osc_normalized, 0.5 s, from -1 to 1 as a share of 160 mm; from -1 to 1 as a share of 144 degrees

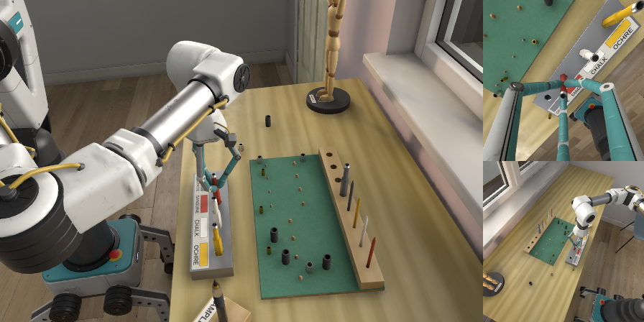R 468 -234 830, 0 0 -100, -100 -6 0, 4, tips 0 -7 198, 7 4 198, -9 5 198. Base. Camera 499 -843 1411, 4 76 -65, 99 -12 -8

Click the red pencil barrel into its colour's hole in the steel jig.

[0.005, -0.003, 0.113, 0.000, 0.000, 0.000, 0.91, 0.000, -0.073, 0.023, 0.095, 0.055, 0.035, -0.102, 0.057, 0.037, 0.000, 0.000, 0.000]
